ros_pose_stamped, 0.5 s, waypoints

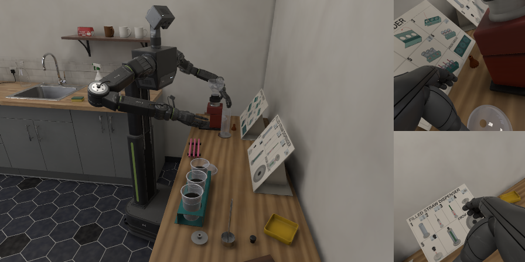R 445 -274 322, 40 85 -34, 91 -43 1, 81, tips 13 -20 99, 18 98 99, 3 99 101, -10 99 97, -24 96 80. L 366 485 124, -7 -18 -98, -89 46 -2, 81, tips 12 15 101, 18 -94 102, 3 -95 103, -11 -95 99, -24 -92 82. Base. Camera 854 -1370 808, -32 84 -43, 93 37 2
right_pose: {position: {x: 0.4452, y: -0.2736, z: 0.3215}, orientation: {x: -0.690, y: -0.441, z: -0.486, w: 0.305}}
right_gripper: {position: 0.0806}
right_thumb: {thumb_x: 0.0127, thumb_y: -0.0197, thumb_z: 0.0985}
right_index: {index_x: 0.0182, index_y: 0.0982, index_z: 0.0987}
right_middle: {middle_x: 0.0028, middle_y: 0.0987, middle_z: 0.1005}
right_ring: {ring_x: -0.0101, ring_y: 0.0993, ring_z: 0.0966}
right_little: {little_x: -0.0241, little_y: 0.0961, little_z: 0.0796}
left_pose: {position: {x: 0.3664, y: 0.4853, z: 0.1241}, orientation: {x: 0.515, y: -0.851, z: 0.060, w: 0.079}}
left_gripper: {position: 0.0806}
left_thumb: {thumb_x: 0.0125, thumb_y: 0.0154, thumb_z: 0.1007}
left_index: {index_x: 0.0177, index_y: -0.0943, index_z: 0.1016}
left_middle: {middle_x: 0.0033, middle_y: -0.0946, middle_z: 0.1027}
left_ring: {ring_x: -0.0106, ring_y: -0.0953, ring_z: 0.0992}
left_little: {little_x: -0.0237, little_y: -0.0923, little_z: 0.0825}
base: {forward: 0.0000, left: 0.0000, turn_left: 0.000}

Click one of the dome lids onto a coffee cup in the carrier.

right_pose: {position: {x: 0.4453, y: -0.2738, z: 0.3215}, orientation: {x: -0.690, y: -0.441, z: -0.486, w: 0.306}}
right_thumb: {thumb_x: 0.0127, thumb_y: -0.0197, thumb_z: 0.0986}
right_middle: {middle_x: 0.0029, middle_y: 0.0981, middle_z: 0.1009}
right_ring: {ring_x: -0.0101, ring_y: 0.0994, ring_z: 0.0966}
right_little: {little_x: -0.0241, little_y: 0.0963, little_z: 0.0797}
left_pose: {position: {x: 0.3570, y: 0.4869, z: 0.0196}, orientation: {x: 0.502, y: -0.861, z: 0.043, w: 0.075}}
left_thumb: {thumb_x: 0.0125, thumb_y: 0.0157, thumb_z: 0.1006}
left_index: {index_x: 0.0176, index_y: -0.0936, index_z: 0.1020}
left_middle: {middle_x: 0.0032, middle_y: -0.0946, middle_z: 0.1030}
left_ring: {ring_x: -0.0106, ring_y: -0.0951, ring_z: 0.0993}
base: {forward: 0.0001, left: 0.0000, turn_left: 0.000}
